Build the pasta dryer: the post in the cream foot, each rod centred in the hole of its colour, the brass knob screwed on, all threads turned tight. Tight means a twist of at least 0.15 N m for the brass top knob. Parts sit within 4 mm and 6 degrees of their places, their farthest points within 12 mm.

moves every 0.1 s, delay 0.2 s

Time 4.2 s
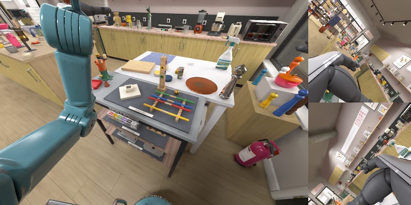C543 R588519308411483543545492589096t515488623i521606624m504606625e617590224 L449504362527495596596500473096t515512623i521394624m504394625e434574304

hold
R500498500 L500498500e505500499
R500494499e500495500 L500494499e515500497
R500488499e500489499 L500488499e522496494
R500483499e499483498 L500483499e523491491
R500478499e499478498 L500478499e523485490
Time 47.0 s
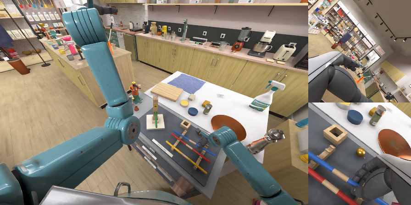C543 R568650317468593485560532573006t515537624i524558625m507557625e597605239 L451504375527495596596500473096t515512623i521394624m504394625e474575298

R492466539520483495500e507490515
R492469541521482494500e506491514
R491473543522482494500
R491477545522482495500
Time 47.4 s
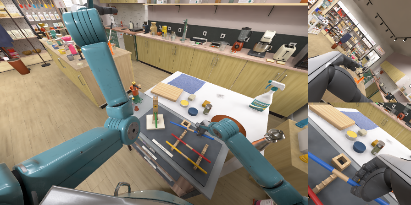C543 R564635335476597505541505591006t515537624i524558625m506557625e600600246 L451504375527495596596500473096t515512623i521394624m504394625e474576298

R491483547522481495500
R491489548522481495500
R490493545520483495500
R490495539517486496500
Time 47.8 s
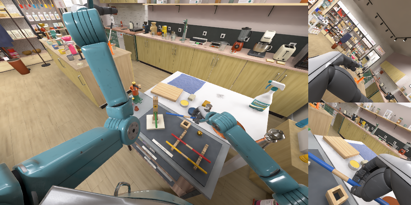C543 R561626354480593529514473595006t515537624i524558625m506557625e600598254 L451504375527495596596500473096t515512623i521394624m504394625e474576298

R488497525512491497500
R486499512506496499500
R490500503
hold
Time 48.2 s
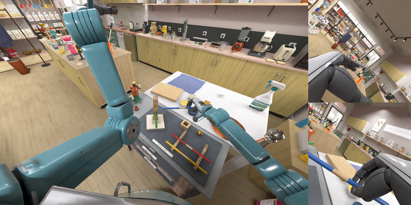C543 R556624368478587544496454589006t515537624i524558625m506557625e597596259 L451504375527495596596500473096t515512623i521394624m504394625e474576298

hold
hold
R495501501500498502500
R491502501500496504500
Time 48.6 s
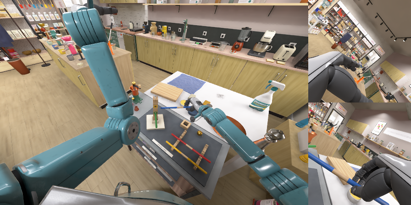C543 R554623369478587545496453588006t515537624i524558625m506557625e596597260 L451504375527495596596500473096t515512623i521394624m504394625e474576298

R490502501500497504500
R493502500
R493500500
R493500500t500511497i498493498m500494497
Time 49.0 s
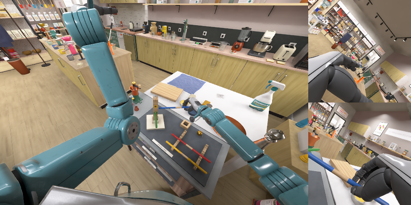C543 R551624369473586544495453588006t515537624i524558625m506557625e596596261 L451504375527495596596500473096t515512623i521394624m504394625e474576298

R492500500
R491500499
hold
hold
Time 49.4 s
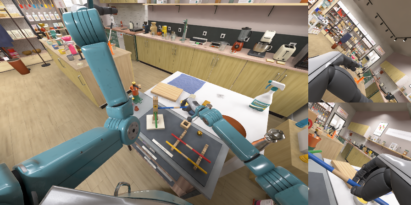C543 R547624369473586544495453588006t515536624i523557625m506557625e593598261 L451504375527495596596500473096t515512623i521394624m504394625e474576298

R499500500
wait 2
R491497501500499498500
R482496502500498497500
R471496501500498497500
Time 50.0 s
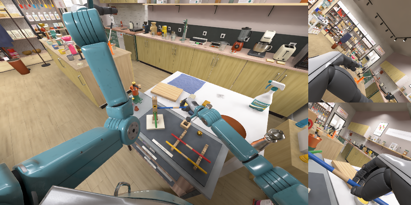C543 R546624369474586544494453588006t514536624i523557625m506557625e592598262 L451504375527495596596500473096t515512623i521394624m504394625e474576298

R463499499500499498500
R454500497500499498500e471509506
R450501496t503512496e467508506
R450501496e464508505
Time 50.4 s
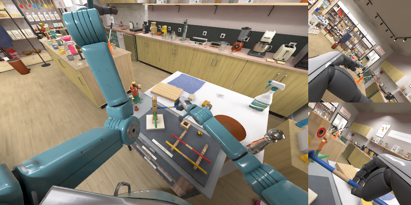C543 R533623369476587543491453588006t513536624i523557625m506557625e583600264 L451504375527495596596500473096t515512623i521394624m504394625e473576298

R452501496500500499500e465507504
R462501497
R473500498501499499500
R485501499
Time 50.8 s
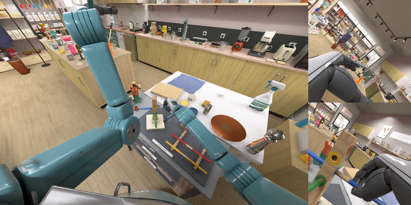C543 R517623368477587544491453588006t513536624i523557625m506557625e573602266 L451504375527495596596500473096t515512623i521394624m504394625e474575298

hold
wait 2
R498500500
R497500500
R497500500
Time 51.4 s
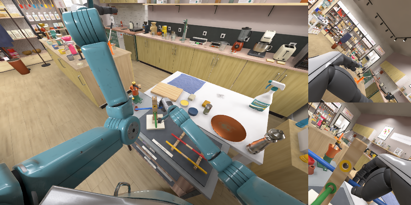C543 R512623368477587544490453588006t514536624i523557625m506557625e568603267 L451504375527495596596500473096t515512623i521394624m504394625e474575298

hold
hold
hold
R499500500500501500500t502506498i500497499m500497499
Rt499500500i500499500m500499500
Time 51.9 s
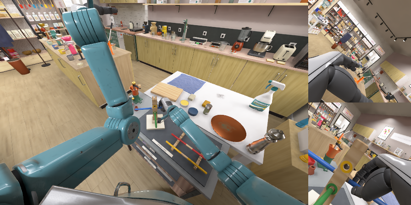C543 R511623368477587544490453588006t514536624i523557625m506557625e568603267 L451504375527495596596500473096t515512623i521394624m504394625e474575298

Rt500499500i500501500m500501500
Rt500499500i500502500m500502500
Rt501498500i500503500m500503500
R501499499t501498500i500503500m500503500
R503491495t501493500i500506500m500507500
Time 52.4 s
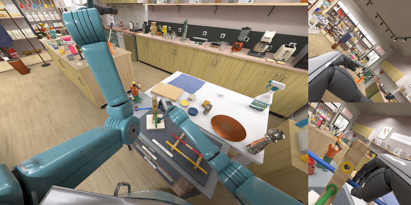C543 R511623368477587544490453588010t513534624i523559625m506558625e567603266 L451504375527495596596500473096t515512623i521394624m504394625e474575298

R506483490500499499500t501498500i500502500m500503500
R510478482500493496500t501498500i500502500m500503500
R515480474500487493500
R517487470501480490500
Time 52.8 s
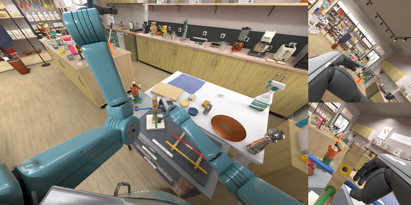C543 R513619365478587544489453587019t514529624i523563625m506564625e572603266 L451504375527495596596500473096t515512623i521394624m504394625e474575298

R518495470501476487500i501501500
R518499470501474486500
R518501470501474486500
R518502470501474486500
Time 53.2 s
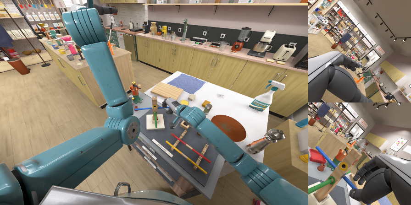C543 R518614354479589540462455581019t515530624i523564625m506564625e588598265 L451504375527495596596500473096t515512623i521394624m504394625e474575298

R518504471501473486500
R517506472500473486500
R517509472500474486500
R516511472501474487500
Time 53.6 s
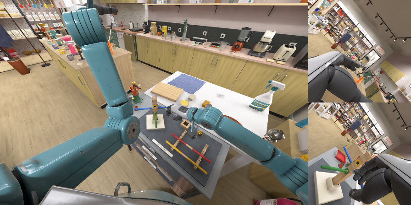C543 R527616340485593535424467556020t515530624i524564625m506564625e609582264 L451504375527495596596500473096t515512623i521394624m504394625e474575298

R516512473501474487500
R516514473501474486500
R515516474501474486500
R515517474501474486500
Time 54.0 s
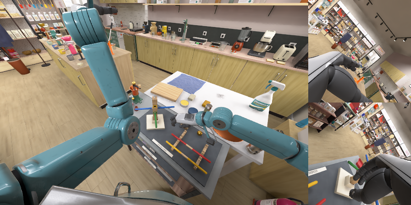C543 R533620330490594532406481527020t515530624i524564625m506564625e615574264 L451504375527495596596500473096t515512623i521394624m504394625e474575298

R515518474501474486500
R515518473501474486500
R515518473501474486500
R515518473501474485500
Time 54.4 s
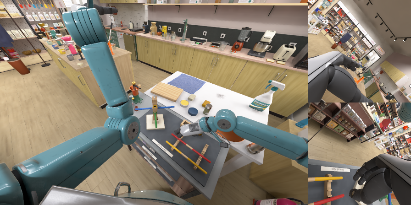C543 R540628317499595532401503486020t515530624i524564625m506564625e618570263 L451504375527495596596500473096t515512623i521394624m504394625e474575298

R514518474501475485500
R514519474501475486500e499496504
R514520474501475487500
R513526477501479488500
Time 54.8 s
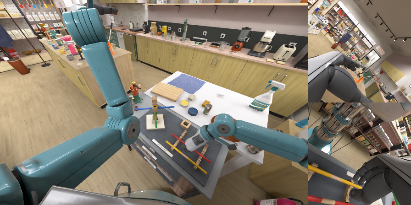C543 R546634307505594534413521456020t515530624i524564625m506564625e618570263 L451504375527495596596500473096t515512623i521394624m504394625e474575298

R509530482500484491500
R505528490500490494500
R503520496
R501510499
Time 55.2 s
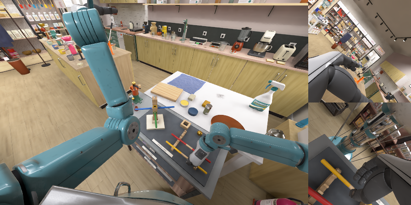C543 R551646298510592538436535431020t515530624i524564625m506564625e617572264 L451504375527495596596500473096t515512623i521394624m504394625e474576298

hold
hold
hold
R498509501
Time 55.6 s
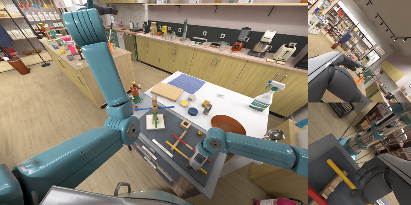C543 R552650297510592538438536430020t515530624i524564625m506564625e616573264 L451504375527495596596500473096t515512623i521394624m504394625e474576298

R496518502
R496520502
R498516501t500503500i500497500m500497500
R500509500t500505500i500495500m500495500
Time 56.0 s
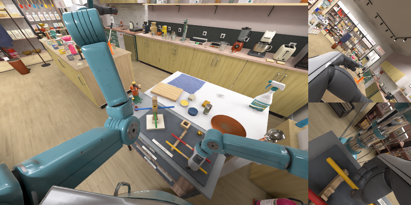C543 R551655298510592538438536430020t515530624i524564625m506564625e615575264 L451504375527495596596500473096t515512623i521394624m504394625e474575298

R500503500i500495500m500495500
Rt500505500i500494500m500495500
Rt500504500i500494500m500495500
Rt500501500i500494500m500495500
